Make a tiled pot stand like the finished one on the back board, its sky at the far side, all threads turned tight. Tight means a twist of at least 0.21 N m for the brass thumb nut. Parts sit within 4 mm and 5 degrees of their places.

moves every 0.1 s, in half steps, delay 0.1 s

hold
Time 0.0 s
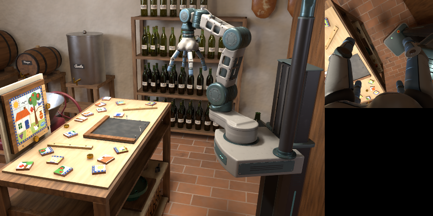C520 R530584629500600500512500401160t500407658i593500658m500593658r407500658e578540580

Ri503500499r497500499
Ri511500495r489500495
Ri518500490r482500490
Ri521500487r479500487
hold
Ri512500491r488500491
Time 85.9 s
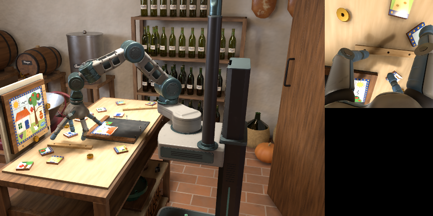C520 R394651572492600504433492574078t500452657i624500638m500548657r376500638e463556596

R417500402494538501500
R417500402494538501500
R418500403494538501500
R419500402493538502500
R420502405495538504500e437568415
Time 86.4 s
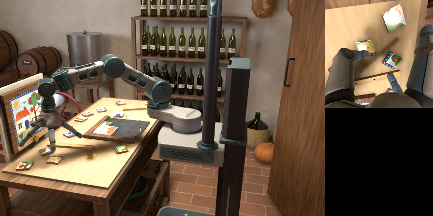C520 R372650546495600502464496593078t500452657i624500638m500548657r376500638e441570576

R426504412495534504500e440576415
R435506421495530504500
R449506442496524505500
R464506459498516503500
R480504480
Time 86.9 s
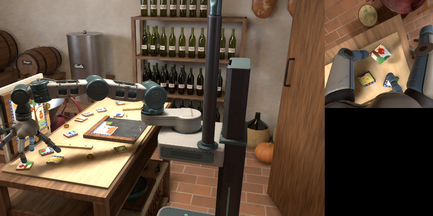C520 R356652525494600500491500600078t500452657i624500638m500548657r376500638e427588554

hold
hold
hold
R500530500t500504500m500496500
R500554503500502500500
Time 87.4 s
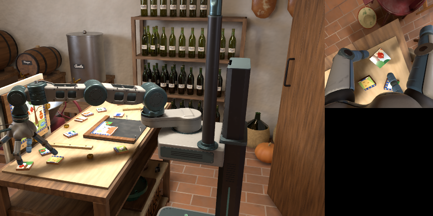C520 R354653524493600499492500600077t500452657i624500638m500548657r376500638e426592549

R501552506t500504500m500496500
R502532501t500504500m500496500
R500516500t500504500m500496500
R497510500t500504500m500496500
Rt500504500m500496500
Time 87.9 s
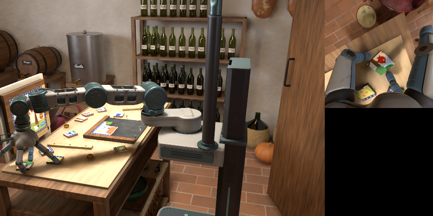C520 R354662524493600499493500600064t500459657i624500638m500542657r376500638e425595552

Rt500504500
Rt500504500m500496500
Rt500504500
Rt500504500m500496500
Rt500504500m500496500
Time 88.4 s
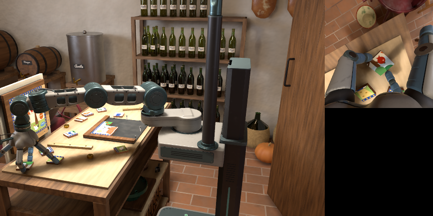C520 R354662524493600499493500600056t500464657i624500638m500539657r376500638e425595552

R502504501t500504500m500501500
Rt500502499i500500501m500497499
Rt500507497i497500503m500488496r504500504
Rt500512495i493500506m500478493r507500506
Rt500512496i503500497m500477492r497500497
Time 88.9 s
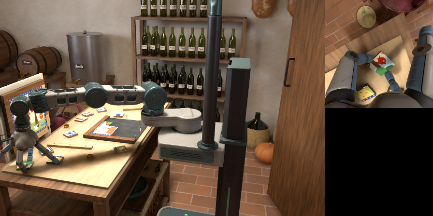C520 R354663524493600499493500600051t500467656i623500639m500537656r377500639e425595552

Ri503500497r497500497
R501502498500500500500r497500497
Ri503500497r497500497
Ri502500498
hold
hold
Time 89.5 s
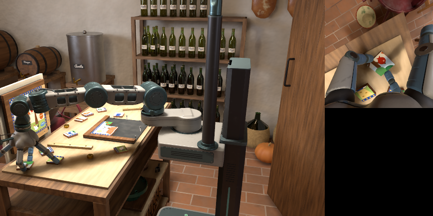C520 R354663525493600500494500600049t500468656i625500637m500536656r375500637e425595552

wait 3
R501480498
R503456502500498500500
R517440521500492500500e511458529
R536442545500486500500
R556462571500478500500e544420593
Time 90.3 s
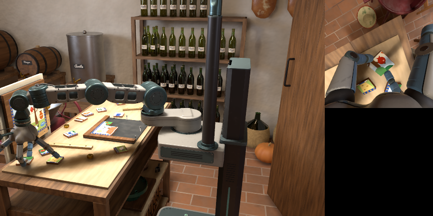C520 R355655525493600500491500600049t500467657i626500636m500535656r374500636e427590554

R572484587500470500500e557416603
R583496595498466499500
R587498600500466497500
R588498604500466497500
R587500603500464497500
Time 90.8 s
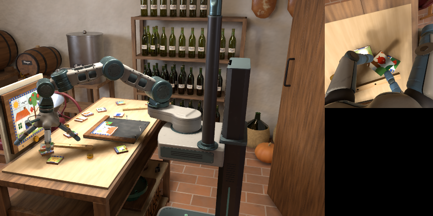C520 R374650548492600498466499594049t500467657i626500636m500535656r374500636e442570580

R587500603500464497500
R587500603500464497500
R587498603500464497500
R585498602500464497500
R585500602500466497500e575474563
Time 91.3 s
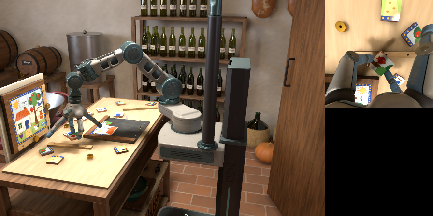C520 R397650575494600496437499578049t500467657i626500636m500535656r374500636e463557601

R585500602501466498500
R585500602501466498500
R585500599501464498500
R584500601500464497500
R584500601500466497500
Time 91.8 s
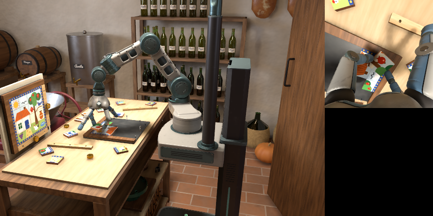C520 R419651602495600494415499553049t500467657i626500636m500535656r374500636e484549616

R577502593501470498500
R567506580501474498500
R552506561501480498500
R535506543501486498500
R517502521501492498500
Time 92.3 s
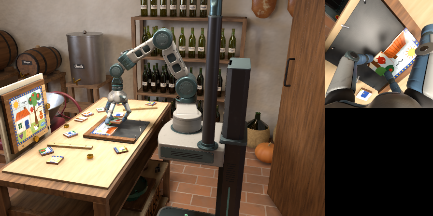C520 R438652624497600493404499529049t500467657i626500636m500535656r374500636e499545624

hold
R500500500
hold
R500504500
R497520500
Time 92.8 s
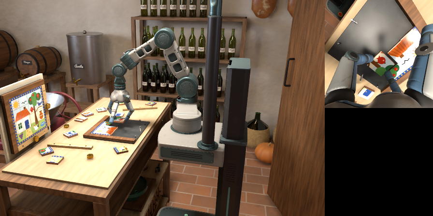C520 R441652627498600493403500525049t500467657i626500636m500535656r374500636e500545625

R497538500e482518504
R497540500
R500530500
R500516500
R500508500
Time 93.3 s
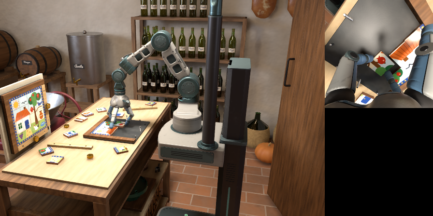C520 R440660627498600494403500525049t500467657i626500636m500535656r374500636e496549626

R499502494
R499500489
hold
R498500496
hold
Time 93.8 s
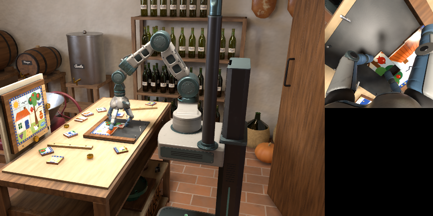C520 R440660626499600494403500525049t500467657i626500636m500535656r374500636e496549625

hold
Rt500506498m500489497
R498500499t500501500m500501500
Rt500498500m500502500
R500498497502500501500t500496500m500504500
R501496493510500510500t500487500i499500501m500510500r501500501
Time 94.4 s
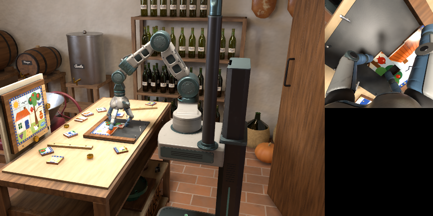C520 R440660626498600494403500525053t500466657i626500636m500538657r374500636e496549625

R502492491518502516500t500486500m500512500
R501488496517502524500i498500502m500507500r502500502
R496488502512500524500
R485494506t500499501
R474498505501500506500m500500501
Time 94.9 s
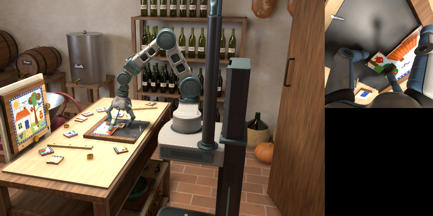C520 R439658625483598505405482525078t500451657i625500637m500548657r375500637e503545621

R467500507
R464500507t500502500
R472502506t500502500
R479502504
R488500503
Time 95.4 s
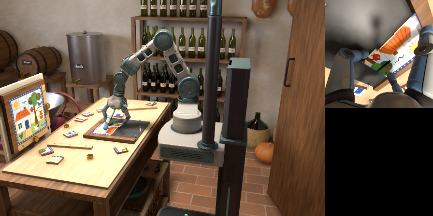C520 R432658627481598505405481525079t500450658i624500638m500548658r376500638e498547622

R493502502
hold
hold
R507500498500500497500
R514494495499500494500t500502499
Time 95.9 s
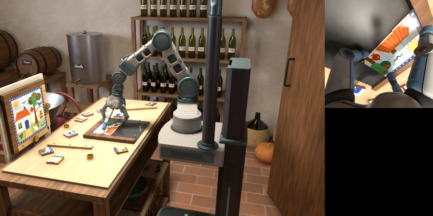C520 R430658627482598505405481525078t500451658i624500638m500548658r376500638e497547622

R512474497
R503458502500498500500
R490464523498492499500t500499501
R477482546498486496500t500499501
R463496573499480494500
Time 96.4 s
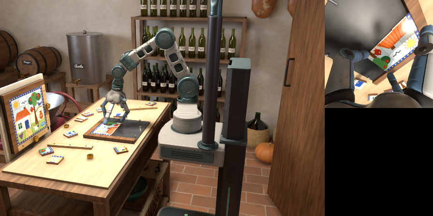C520 R431651630484599503404484521077t500452658i624500638m500548658r376500638e500545622

R455498594501474493500
R450500606499470492500e445538551
R445500609499468492500e440546555
R447500611501468493500e439552556
R445500609503468492500e432550551
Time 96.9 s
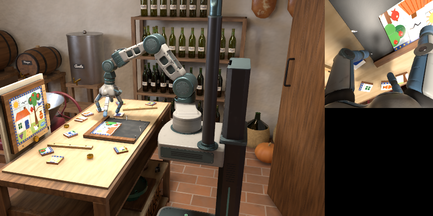C520 R418650656491600499401491496078t500451658i624500638m500548658r376500638e487553634

R447502611503468492500e429556552
R446502608503468492500
R450504600504470495500
R455506587505474496500
R465508564505482496500
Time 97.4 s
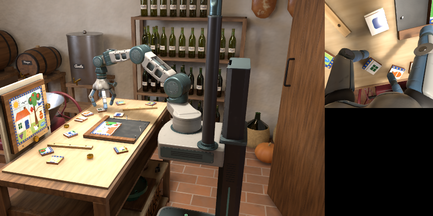C520 R405651684498600498406498467078t500451658i624500638m500548658r376500638e469569648

R474506543504488498500
R486504522503494500500
hold
hold
R498498499
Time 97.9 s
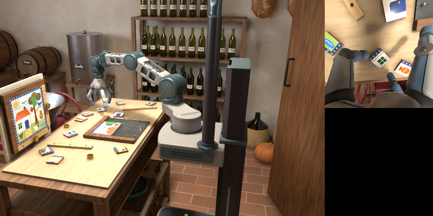C520 R401652692500600500409500459078t500451658i624500638m500548658r376500638e460579652

R499504502t500506500m500494500
R499528502
R498552499t500506500m500494500
R498550499t500506500m500494500
R500532500t500506500m500494500
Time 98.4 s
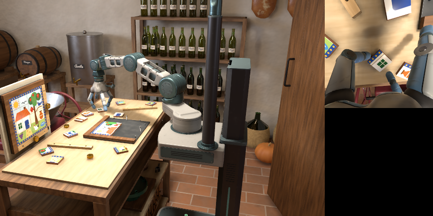C520 R401659692500600500409500459065t500458658i624500638m500542658r376500638e460581652

R500516500t500506500m500494500
R500508500t500506500m500494500
Rt500506500m500494500
Rt500502499m500498499
Rt500507497i498500502m500489496r503500503
Rt500512495i495500505m500481492r506500505
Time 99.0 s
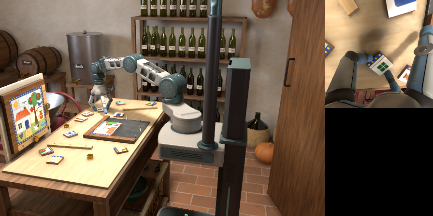C520 R401662692500600500409500459052t500465658i624500638m500536658r376500638e459582653

Rt500516494i493500506m500475490r507500506
Ri493500506r507500505
Ri493500505r507500505
Ri493500505r507500505
Ri493500505r507500505
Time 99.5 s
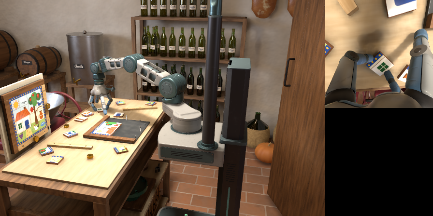C520 R400662692500600500409500459049t500466657i616500645m500535657r385500645e459582653

Ri493500505r507500505
Rt500513496i504500497r493500495
hold
Ri505500496
Ri506500496r493500495
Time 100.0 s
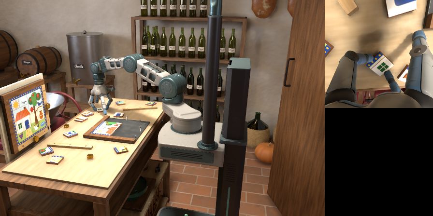C520 R400662692500600500409500459049t500466657i613500647m500535657r385500646e459582653

Ri506500495r494500495
Rm500477491
Ri503500497r497500497
hold
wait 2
R500480500
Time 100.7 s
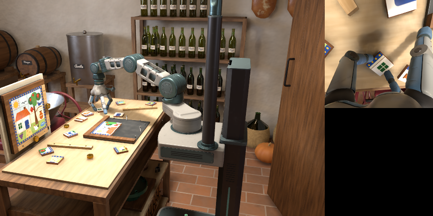C520 R400662692500600500409500459049t500466657i621500641m500535657r376500638e459582653

R502456497500502500500
R511440476500516500500e524460486
R522442452500534500500e537444475
R535462426500554500500e548432464
R544484405498568499500e554430456
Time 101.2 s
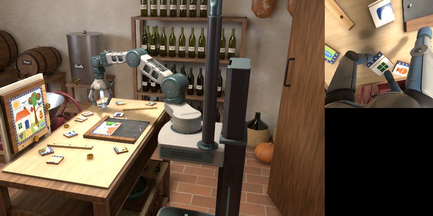C520 R404651685499600501403500476049t500466657i621500641m500534657r376500638e464574650

R551496393498574499500e558436451
R554500388498578499500
R554500385497580500500
R551500385497580500500
R553500387497580500500
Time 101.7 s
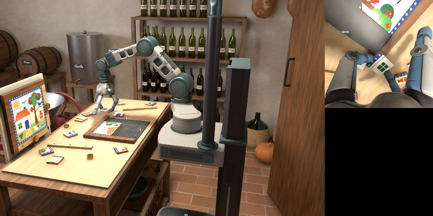C520 R417650656499600501411499545049t500466657i621500641m500534657r376500638e479557636

R553500387498580499500
R554498385498580499500
R553498384498580499500
R554500385497580500500
R552500388497578500500
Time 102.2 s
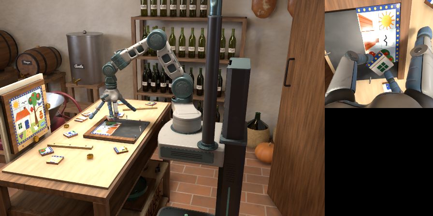C520 R431650626500600501465499593049t500466657i621500641m500534657r376500638e491547623

R547502397497572500500e532490469
R541506408497564498500e524496476
R533508429497548498500
R522506452498532499500
R510504475498518499500
